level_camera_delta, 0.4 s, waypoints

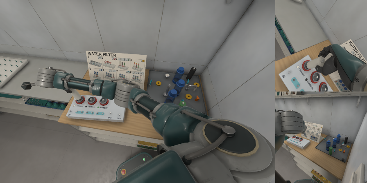R -405 525 380, 1 100 0, -35 0 94, 32, tips 15 22 124, 24 68 126, 6 70 125, -10 43 56, -22 42 51. Base. Head -27 56. Camera 725, 0 83 56, 100 0 0

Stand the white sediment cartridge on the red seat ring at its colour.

R497505499500500501486t501518496i499491498m500491497r500500500l500500500 B500500500 E500500
